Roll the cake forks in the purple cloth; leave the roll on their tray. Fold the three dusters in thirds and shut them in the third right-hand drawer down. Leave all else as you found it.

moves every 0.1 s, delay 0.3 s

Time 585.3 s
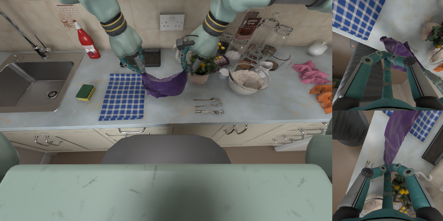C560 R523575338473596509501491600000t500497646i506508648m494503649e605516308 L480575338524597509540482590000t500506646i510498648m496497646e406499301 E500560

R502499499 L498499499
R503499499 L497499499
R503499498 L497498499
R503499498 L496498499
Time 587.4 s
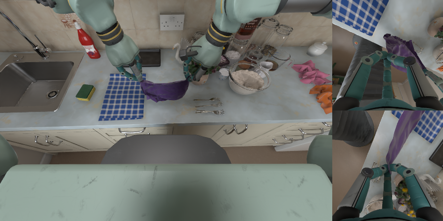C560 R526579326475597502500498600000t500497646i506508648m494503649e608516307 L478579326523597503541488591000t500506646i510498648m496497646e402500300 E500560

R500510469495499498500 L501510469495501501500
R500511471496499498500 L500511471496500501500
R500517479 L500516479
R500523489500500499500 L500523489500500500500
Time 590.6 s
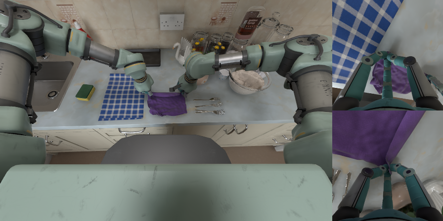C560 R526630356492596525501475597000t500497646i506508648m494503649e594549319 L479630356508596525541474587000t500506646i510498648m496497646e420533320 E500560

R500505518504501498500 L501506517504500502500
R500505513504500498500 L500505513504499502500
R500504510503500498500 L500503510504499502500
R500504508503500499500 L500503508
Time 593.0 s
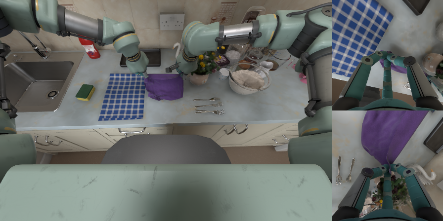C560 R523602363493594534501466594000t500497646i506508648m494503649e592531319 L475602363508594534541465584000t500506646i510498648m496497646e413516314 E500560

R496467503501500502500 L496468503501501498500
R497471505 L497471505501500498500
R497472506501500501500 L497472506501500498500e499488494
R498472506501500501500 L497472506
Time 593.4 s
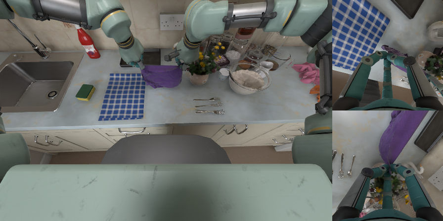C560 R521589364490593535502465594000t500497646i506508648m494503649e592524318 L473589364511593535540464584000t500506646i510498648m496497646e409510309 E500560

R498472505502500502500 L497471506502500499500
R498472505 L497472505502500499500
R498473505502500502500 L498473505502500499500
R498481503 L498481503
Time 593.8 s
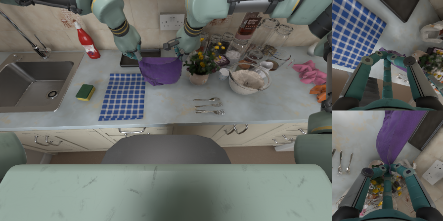C560 R519579366488592536502464593000t500497646i506508648m494503649e591519316 L471579367513592536539462584000t500506646i510498648m496497646e408505306 E500560

R499489501
R500497500 L500497499
hold
hold
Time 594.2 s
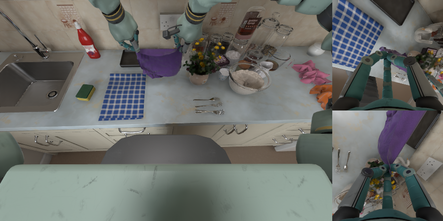C560 R519573368487592537503463593000t500497646i506508648m494503649e591516316 L471573368513592537539460583000t500506646i510498648m496497646e407503305 E500560

hold
hold
hold
R501499498
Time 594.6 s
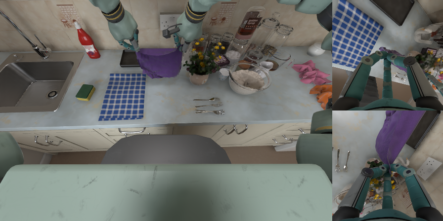C560 R519573368487592537503463593000t500497646i506508648m494503649e590516316 L471573368513592537539460583000t500506646i510498648m496497646e407503305 E500560

hold
hold
R500499498
hold
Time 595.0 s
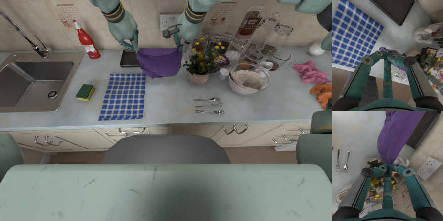C560 R519573368487592537503463593000t500497646i506508648m494503649e591516316 L471573368513592537539460583000t500506646i510498648m496497646e408503305 E500560

hold
hold
hold
hold
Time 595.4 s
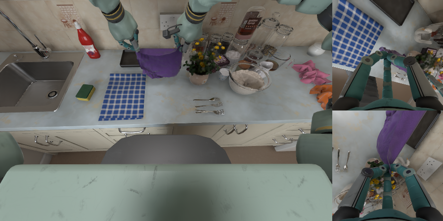C560 R519573368487592537503463593000t500497646i506508648m494503649e591516316 L471573368513592537539460583000t500506646i510498648m496497646e407503305 E500560

R501507499 L501508499
R502517499 L502517499
R503525499 L503526499
R504526499 L504527499
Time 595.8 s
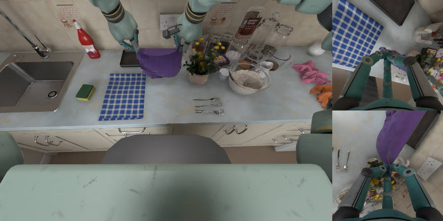C560 R519574368487592537503463593000t500497646i506508648m494503649e591516316 L471574368513592537539460583000t500506646i510498648m496497646e407503305 E500560

R504526499 L504527499
R504525497 L504526498
R503523492499499500500 L504523492499500499500
R504521486497499500500 L504521485497501499500
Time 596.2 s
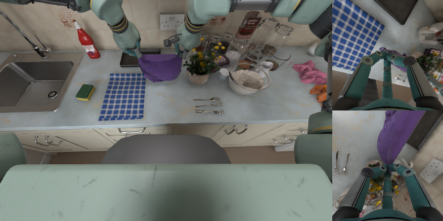C560 R520583368487592537503463593000t500497646i506508648m494503649e592521317 L472583368513592537539461583000t500506646i510498648m496497646e408508308 E500560

R504520481496500500500 L504519480496501499500
R504519479495500500500 L504519479495501500500
R504519479495500500500 L504520479495500500500
R505520479495500500500 L504520480495500500500
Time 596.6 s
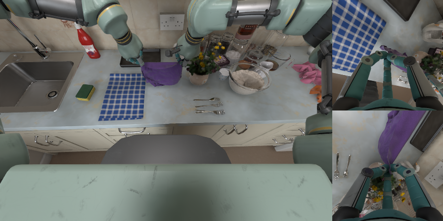C560 R521592364486593534502466594000t500497646i506508648m494503649e594526317 L473592364515593534540463584000t500506646i510498648m496497646e408512309 E500560

R505520479495500500500 L505520480495500500500
R505519480495499500500 L505520479495500500500
R504519479494499500500 L504519479494501501500e506508506
R503519478494499500500 L503519478494501501500e504508505
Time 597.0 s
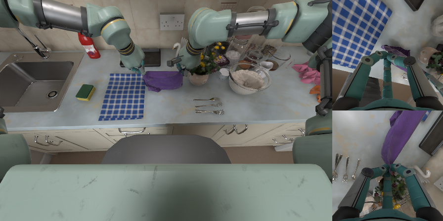C560 R523599357486595528502472596000t500497646i506508648m494503649e596529317 L475599357515595528540468586000t500506646i510498648m496497646e408516311 E500560

R502519477494500500500 L503518478494501500500e504509505
R502518478494500500500 L503518477494500500500
R502518478494500500500 L503518477494500500500
R503518478494500500500 L502519478494500500500
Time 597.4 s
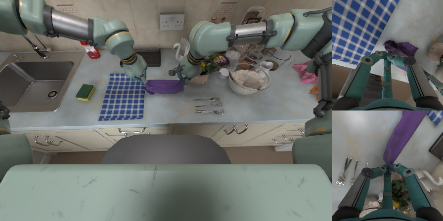C560 R524606349486597522501478598000t500497646i506508648m494503649e597533317 L476607350514597521541475588000t500506646i510498648m496497646e409518313 E500560

R503519478494499500500 L503519478495501500500
R503519478494499500500 L503519478495501500500
R503519478495499500500 L503519477494500500500
R502518478495500500500 L503518477494500500500
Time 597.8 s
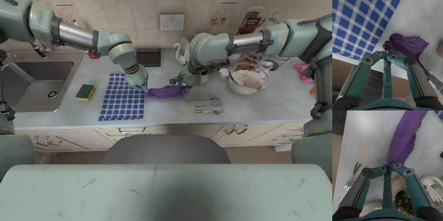C560 R525613343486598515501485599000t500497646i506508648m494503649e599536317 L477613343514598515541480589000t500506646i510498648m496497646e409522314 E500560

R501517478494500500500 L502517478494500500500
R500514479493500499500 L502514479494501501500
R500513478493499499500 L501513479493501501500
R500512478493499498500 L502512479492501501500
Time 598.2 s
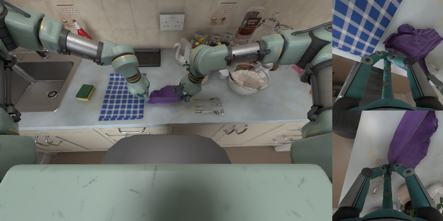C560 R526619336486599509500491600000t500497646i506508648m494503649e600541316 L478619336514599509541486590000t500506646i510498648m496497646e410527315 E500560

R500512479493500498500 L501512478492500501500
R500512479493500498500 L502513478493500502500
R500513479492500499500 L501512478493500502500
R500512479493499499500 L501512480493501502500
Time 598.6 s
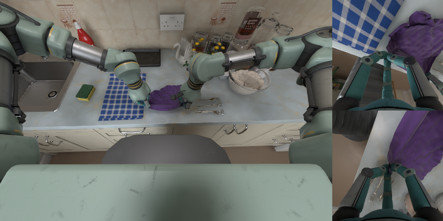C560 R526624328488599500500500600000t500497646i506508648m494503649e598543317 L478624328513599500542495591000t500506646i510498648m496497646e411530317 E500560

R500508486 L501508486
R500503492
R500500497499500500500 L500500497
hold
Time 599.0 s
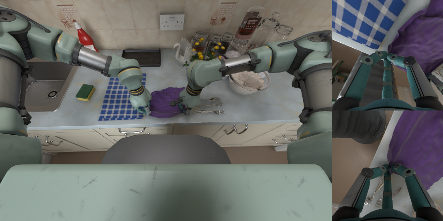C560 R526629321490599492499508600000t500497646i506508648m494503649e597546318 L479629321511599492543503590000t500506646i510498648m496497646e413534318 E500560

hold
hold
hold
hold
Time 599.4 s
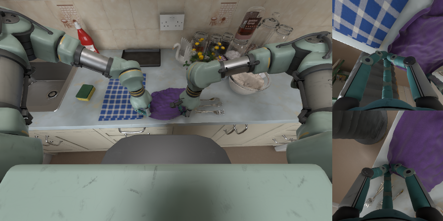C560 R526629321489599491499509600000t500497646i506508648m494503649e597546318 L479629321511599491543503590000t500506646i510498648m496497646e413534318 E500560

R500499500 L500499500
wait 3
R500501499502500499500 L500502498501499500500e503499501
R500504500503500498500 L500504499502499501500e505500502
R500507500504500498500 L501507499503500502500
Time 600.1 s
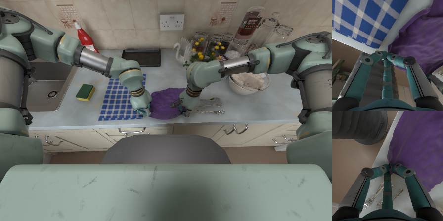C560 R526629321489599491499509600000t500497646i506508648m494503649e597546318 L479629321511599491543503590000t500506646i510498648m496497646e413534318 E500560

R500508500504500498500 L501507500504500502500
R501508499503501498500 L501508499504500502500
R501508499504500498500 L500508499504500502500
R500507500504500498500 L500508499504500502500
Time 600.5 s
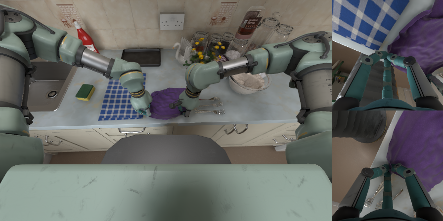C560 R526631322492600496499504600000t500497646i506508648m494503649e596547318 L479631322509599495542501591000t500506646i510498648m496497646e415534319 E500560

R500507500504500498500 L500507499504500502500
R500505500
L500501499
hold
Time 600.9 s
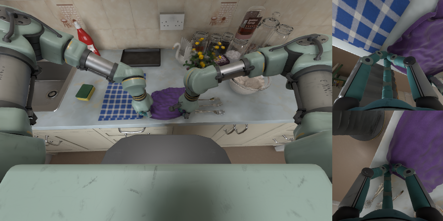C560 R526634322494600500500500600000t500497646i506508648m494503649e595548319 L479634322506600499542498591000t500506646i510498648m496497646e417535320 E500560

hold
L500499499
Rt500528479i465475463m538478460 Lt500473479i461519462m532519466
Rt500509491i482485482m520489481 Lt500490491i479509482m515509485
Rt500485499i507499496m493504495 Lt500512499i504495496m490495498
Rt500481501i517505499m484510498 Lt500520501i513489499m481490501
Rt500475503i519507501m482513500 Lt500522503i515487500m478488503
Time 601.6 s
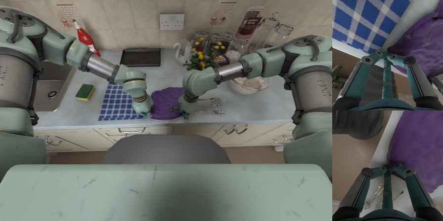C560 R526635322494600500500500600000t500496645i506508647m493503648e594549319 L479635322506600500542497591000t500507644i510498647m496497644e418536320 E500560

Rt500485502i514507502m486509502 Lt500513502i512491502m485492503
Rt500495501i505503501m495503501 Lt500503501i505497501m495497502
Rt500501500
Ri499500500 Lm501501500
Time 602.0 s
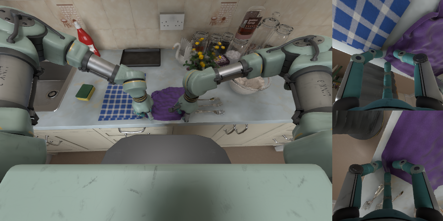C560 R526635322494600500500500600037t500473646i523513646m478513646e594549319 L479635322506600500542497591038t500528646i522487646m477487646e418536320 E500560

hold
hold
Li499500500
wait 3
Li501500500
hold
hold
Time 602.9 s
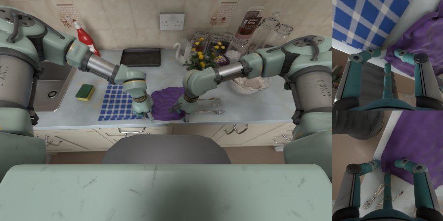C560 R526635322494600500500500600037t500473647i523514646m477513647e594549319 L479635322506600500542497591037t500527647i523487646m477487647e418536320 E500560

R500494499 L500495499500500501500
R501490499 L499490499
R501486499 L499486499
R501485498500500499500 L499485498
R501485498 L499485498
R501485498 L499485499
R501485499 L499486499
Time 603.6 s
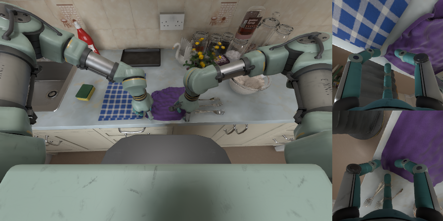C560 R527631322495600500500500600037t500473647i523514646m477513647e595546319 L479631322505600500542498591037t500527647i523487646m477487647e417533320 E500560

R500486499 L499487499500500501500
R500490499 L500490499
L500494499
hold
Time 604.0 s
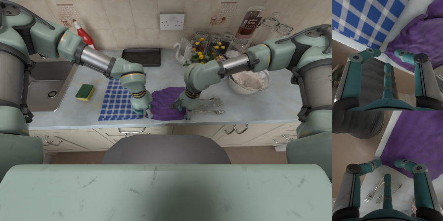C560 R527626322495600500500500600037t500473647i523514646m477513647e595542319 L478626322505600500542498591037t500527647i523487646m477487647e417530319 E500560

hold
R499498503501498501500 L499498505501499499500
R497497508501496502500 L499497512501499498500
R495497514501492504500 L498495523502498496500
R493497519501490506500 L498494530502498495500e492500497
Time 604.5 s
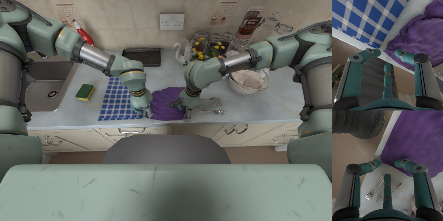C560 R527625322495600500500500600037t500473647i523514646m477513647e595541319 L478625322504600500542498591037t500527647i523487646m477487647e417529319 E500560

R492497522502489506500 L497493534503497494500
R492496524502489507500 L497493536503497494500
R492496523502489506500 L497493535503497494500
R492496523502488507500 L498494535503497495500
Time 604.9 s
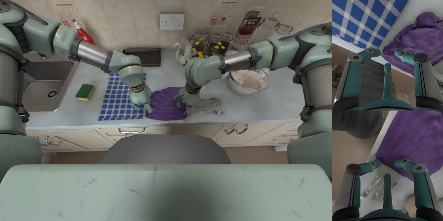C560 R525625329489599501489498599037t500473647i523514646m477513647e597543318 L478624332510599502539494592037t500527647i523487646m477487647e414529317 E500560

R491495523502488506500 L498493535503497495500
R492496522502489506500 L498493535503497495500
R493496519502491505500 L498494530502498495500
R495497514502493505500 L498495522502498496500
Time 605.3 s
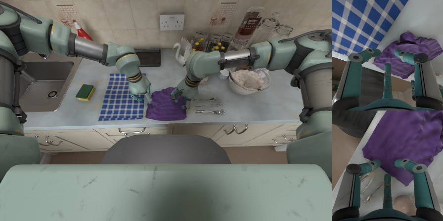C560 R522624336483598501477495597037t500473647i523514646m477513647e597547318 L477623343515599506536489593037t500527647i523487646m477487647e411531316 E500560

R497498508501496503500 L499497512
hold
hold
hold
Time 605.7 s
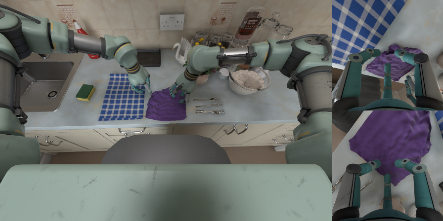C560 R519623343476597500467492594037t500473647i523514646m477513647e597549317 L477621354521598508533485593037t500527647i523487646m477487647e410532316 E500560

hold
hold
R498500499500499500500 L502499500499497500500t500494500i496502500m504502500
R496501499500498499500 L503500501498493501500
R494503499500497499500 L506502503497487501500i496502500m504502500
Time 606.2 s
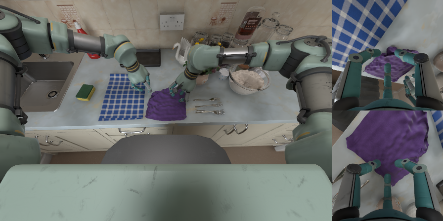C560 R519623343476597500467492594037t500473647i523514646m477513647e597549318 L477621354521597509532484593037t500527647i523487646m477487647e410533316 E500560

R493505499501497498500 L508503504496482502500t500496498i496502498m505502498
R493506500501496499500 L509504505496479502500t500489495i487508494m513507494
R492507500501496498500 L509503505496479503500t500497499i497502499m503502499
R492506499501496499500 L509504505495479503500t500494498i492505497m507504497
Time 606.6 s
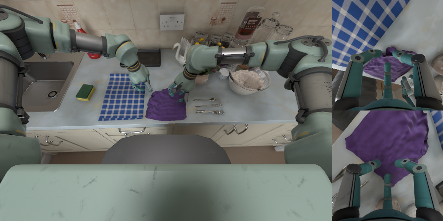C560 R518625343477597500464492593037t500473647i523514646m477513647e595550318 L478622356519598508520488597027t500521647i519489646m481489646e413533318 E500560

R491506499501496498500 L509504505495479502500t500506503i506497504m494497504
R491506499501496498500 L508504505495479502500
R491506500501496498500 L508503505496479502500m494497503
R492506500501496499500 L508504505496479503500
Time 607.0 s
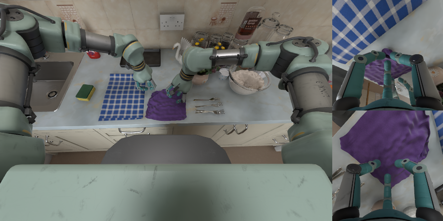C560 R515627344479598500459491591037t500473647i523514646m477513647e591551320 L481624358513599507495494600012t500515644i512493644m488493644e419534320 E500560

R492506500501496499500 L509506505496479503500i501499500m499499500e523507507
R492506500501496499500 L508511504495479503500e524509507
R492506499501496498500 L507515503495479503500
R493505499501497498500 L505516501496482502500
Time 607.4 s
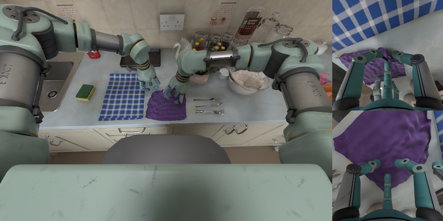C560 R512630344480598499455492589037t500473647i523514646m477513647e587553321 L483625360510599505473498596024t500520647i518490647m482490647e425536322 E500560

R494504499501498499500 L503513500497487502500
L501507499499493501500
L500502499
hold
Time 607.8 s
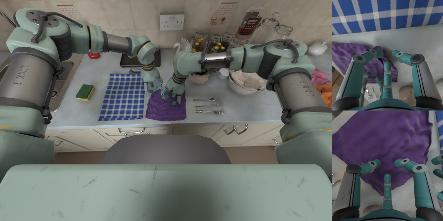C560 R510632344482598500451492587037t500473647i523514646m477513647e583554322 L486631361506600501451502587025t500520647i518490647m482490647e431540324 E500560

L500499499500500500500
hold
hold
R500499499
